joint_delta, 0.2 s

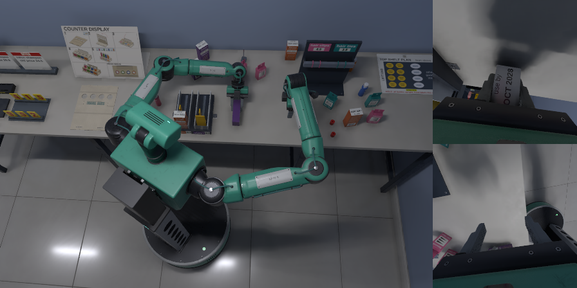R joints 102 49 -89 93 -82 100 -75, 619 -303 223, -1 -1 -100, -87 -49 1, 76. L joints 84 12 -98 67 -53 85 -101, 575 -37 33, -55 -30 -78, 49 -87 -1, 37. Torso joints 603. Base. Camera -192 -544 1658, 30 27 -91, 56 -83 -6

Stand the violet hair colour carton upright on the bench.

R498501499501498498500500 L556506472565446458556497 T503 B500500500
